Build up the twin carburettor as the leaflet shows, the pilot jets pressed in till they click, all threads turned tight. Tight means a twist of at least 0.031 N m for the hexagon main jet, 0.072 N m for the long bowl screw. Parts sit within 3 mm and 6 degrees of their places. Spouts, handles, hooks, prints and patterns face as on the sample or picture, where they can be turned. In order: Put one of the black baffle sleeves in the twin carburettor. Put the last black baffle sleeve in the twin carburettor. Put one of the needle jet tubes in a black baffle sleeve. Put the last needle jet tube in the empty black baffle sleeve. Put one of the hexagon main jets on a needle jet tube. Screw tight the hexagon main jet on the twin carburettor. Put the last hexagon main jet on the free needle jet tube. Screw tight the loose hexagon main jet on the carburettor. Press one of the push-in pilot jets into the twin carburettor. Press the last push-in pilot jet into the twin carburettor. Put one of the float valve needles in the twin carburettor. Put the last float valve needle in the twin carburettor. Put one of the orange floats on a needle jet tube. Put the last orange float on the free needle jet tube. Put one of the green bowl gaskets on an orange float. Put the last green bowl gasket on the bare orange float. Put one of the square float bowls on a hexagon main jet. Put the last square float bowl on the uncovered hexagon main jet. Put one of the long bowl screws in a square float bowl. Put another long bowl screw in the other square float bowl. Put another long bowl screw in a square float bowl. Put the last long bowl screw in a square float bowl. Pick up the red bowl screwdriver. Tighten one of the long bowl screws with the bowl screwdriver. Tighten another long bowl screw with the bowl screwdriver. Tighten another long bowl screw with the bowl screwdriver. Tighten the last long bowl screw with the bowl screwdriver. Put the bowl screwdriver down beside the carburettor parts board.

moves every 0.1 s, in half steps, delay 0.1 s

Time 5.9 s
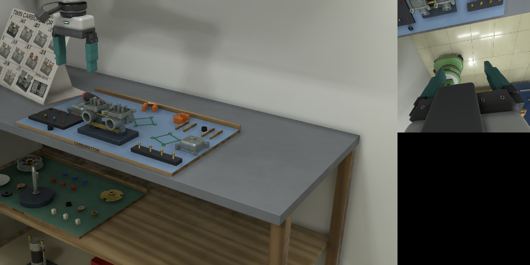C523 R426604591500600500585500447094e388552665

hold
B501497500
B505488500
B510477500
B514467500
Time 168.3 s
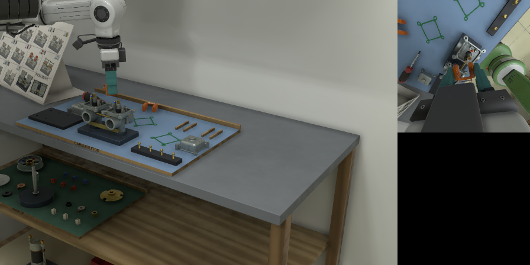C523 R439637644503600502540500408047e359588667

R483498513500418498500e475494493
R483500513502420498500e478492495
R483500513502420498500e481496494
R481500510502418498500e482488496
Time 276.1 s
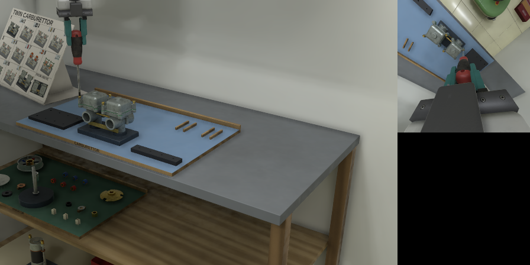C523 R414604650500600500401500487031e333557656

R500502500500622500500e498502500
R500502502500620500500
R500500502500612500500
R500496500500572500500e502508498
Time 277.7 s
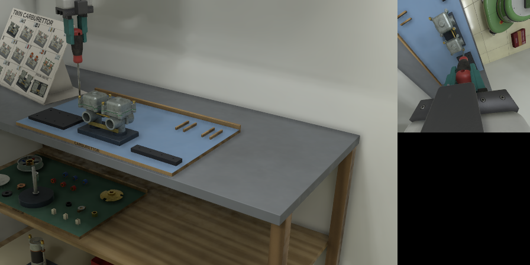C523 R415603650500600500453500412031e334557656

R502500500500384500500e500488502
R500500500500384500500
R500498502500382500500e500500500
R500498502500382500500
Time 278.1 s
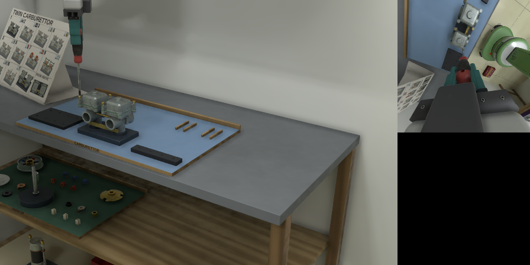C523 R415603650500600500535500406031e333557656

R502498502500382500500
R502500500500382500500e500492502
R500500500500382500500
R498498500500382500500e496492499
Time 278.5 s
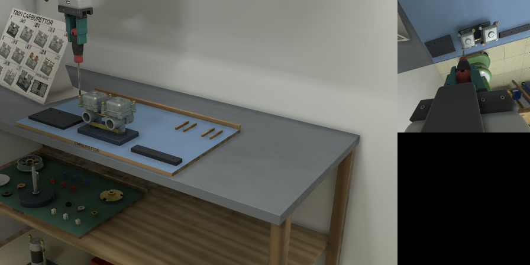C523 R415603650500600500589500455031e334556657

R498498502500382500500
R498498502500382500500
R500500500500390500500
R500506498500430500500e496496499
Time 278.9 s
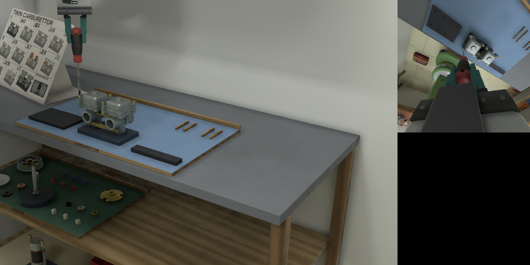C523 R415603650500600500592500538031e334558656

R500510500500474500500
R498508500e497492497
Re498498498
hold
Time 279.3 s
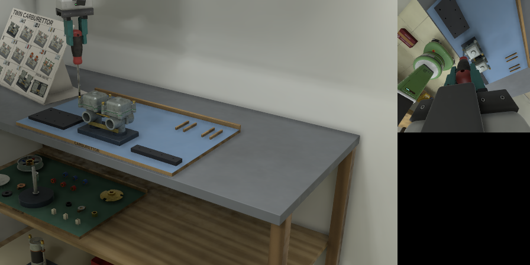C523 R414604650500600500583500556031e333556656

hold
R502502500500548500500
R502502498500594500500e502510500
R502502498498616500500
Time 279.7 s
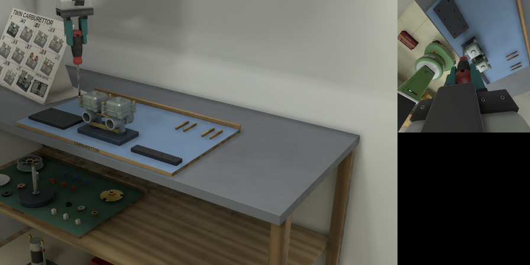C523 R415604650499600500593500537031e333556656

R502502498498620500500
R500502498498620500500
R500502498500620500500e498506500
R500502498498620500500
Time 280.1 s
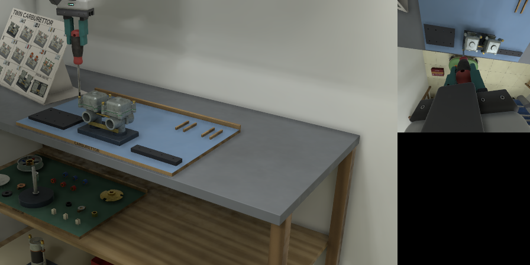C523 R415604650499600500589501455031e334556657

R500502498498620500500
R500502498500618500500
R499502496500618500500e498506498
R500502498498620500500
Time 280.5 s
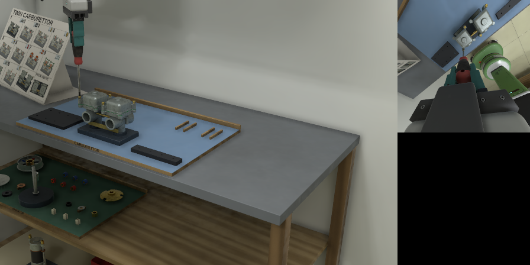C523 R415604650500600500525500403031e334557657

R498502498498614500500
R498502498500588500500
R500502498500560500500
R500502500498544500500
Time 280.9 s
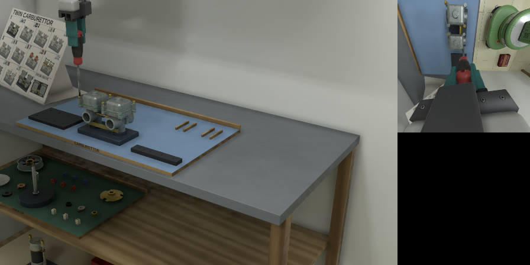C523 R415604650500600501455500411031e333556657

R500502500498540500500
R498502498500540500500
R500502498500544500500e498508500
R498502500498572500500
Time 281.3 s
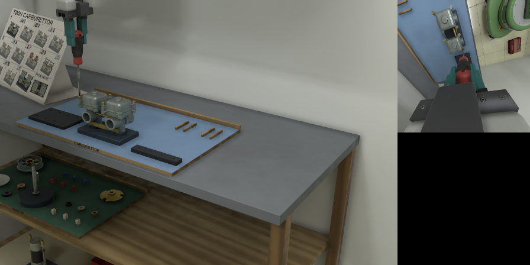C523 R415604650500600500428500430031e333556656

R498502500498600500500
R498502500500614500500
R498502500500618500500
R498502500498620500500e499510496
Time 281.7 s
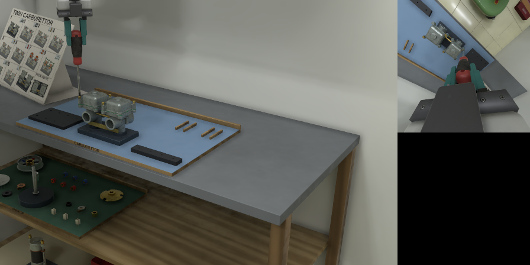C523 R414604650500600500401500490031e333556656

R500502500500620500500
R500502500500618500500
R500500502498610500500
R500496502498572500500
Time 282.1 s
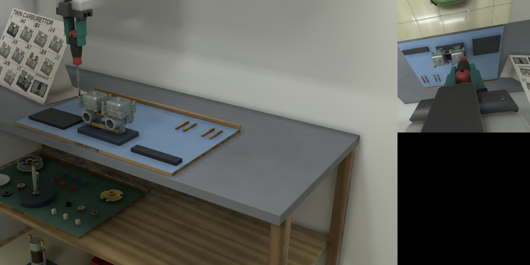C523 R414604650500600500427499568031e333556656

R500490500500520500500e502510500
R500490498500456500500
R500496498500410500500e502500500
R500498498500388500500e496486501
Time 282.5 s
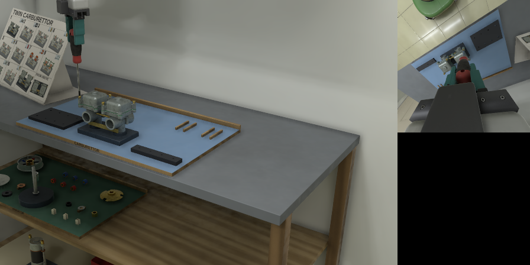C523 R414603650500600500426500567031e333557656

R500498498500382500500
R500500498500382500500
R502500498502382500500
R502500498502382500500e503496503
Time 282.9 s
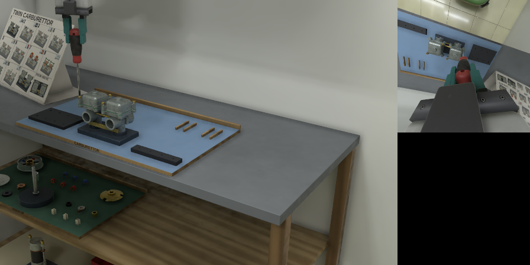C523 R414603650500600500402500478031e333558656

R502498500500382500500e502486502
R500498500500384500500
R502500500500384500500
R502500500500382500500e504508501
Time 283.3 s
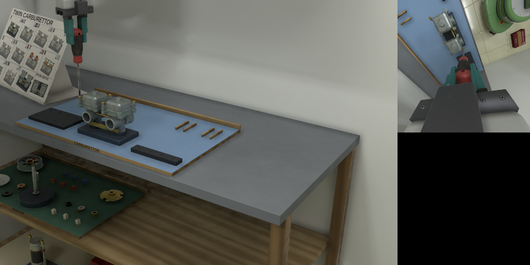C523 R415603650500600500452500412031e334557656

R502498500500382500500
R500498500500382500500e498486502
R500500500500382500500
R500500502500382500500
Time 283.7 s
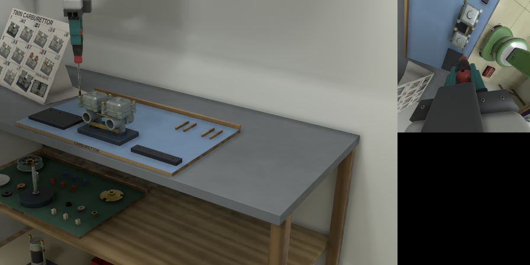C523 R415603650500600500525500403031e334556657

R502498502500382500500e502506500
R500498502500382500500
R500498500500382500500e500494500
R500500500500382500500e500490500
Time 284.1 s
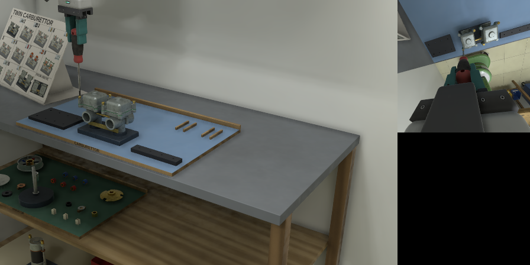C523 R415603650500600500590500456031e334557657

R498500500500382500500
R498500500500382500500e498504498
R498500500500390500500
R500504500500430500500e498496500
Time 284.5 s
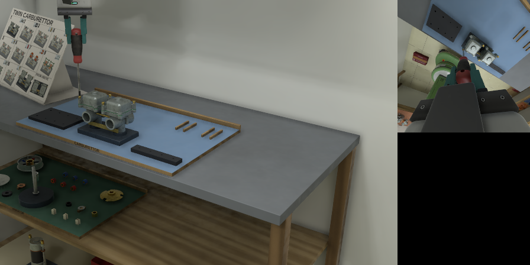C523 R415603650500600500588500547031e333557656

R500508500e496488499
R500506500
R500504500500500500500
hold
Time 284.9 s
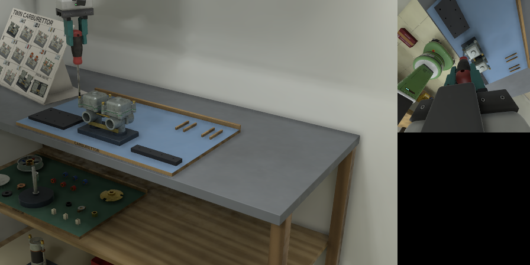C523 R415604650500600500582500557031e333555656

hold
R500502498500548500500e502516498
R502502498500596500500
R502502498500618500500
R502502500498618500500
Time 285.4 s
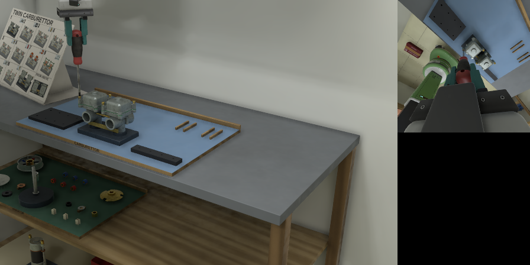C523 R415604650499600500598501517031e334557656

R500502498498620500500
R500502498500620500500e500504500
R501502496500620500500
R500502498498620500500
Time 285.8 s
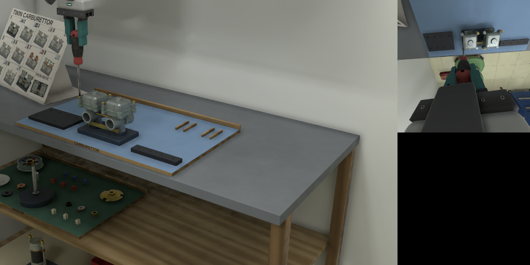C523 R415604650500600500578501437031e334556657

R500502498498620500500e498506498
R500502498498618500500
R500502498500618500500
R498502498498620500500
